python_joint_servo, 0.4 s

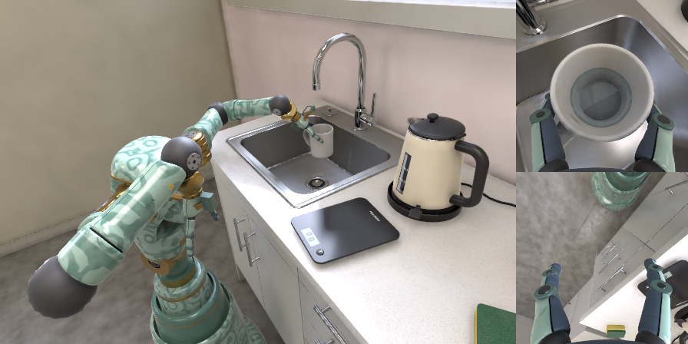R joints 130 55 -82 121 126 -109 -17, 289 -159 1076, 0 0 -100, 0 100 0, 83, tips 0 -50 96, 0 49 97. L joints 105 107 -87 116 71 -59 120, 365 463 974, 69 21 -69, 30 -95 0, 72, tips 0 41 97, 0 -41 97. Torso joints 289. Camera 616 -539 1508, -38 75 -54, 92 37 -13
right.servo_j([2.275, 0.964, -1.434, 2.105, 2.195, -1.900, -0.298])
right.gripper.move(0.083)
right.move_thumb(0.000, -0.050, 0.096)
right.move_index(0.000, 0.049, 0.097)
left.servo_j([1.829, 1.875, -1.514, 2.020, 1.237, -1.025, 2.096])
left.gripper.move(0.072)
left.move_thumb(0.000, 0.041, 0.097)
left.move_index(0.000, -0.041, 0.097)
torso.move(0.289)

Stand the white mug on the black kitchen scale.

right.servo_j([2.275, 0.965, -1.434, 2.106, 2.196, -1.900, -0.298])
left.servo_j([1.872, 1.667, -1.318, 2.079, 1.271, -1.298, 2.229])
left.gripper.move(0.057)
left.move_thumb(0.000, 0.006, 0.093)
left.move_index(0.000, 0.010, 0.084)
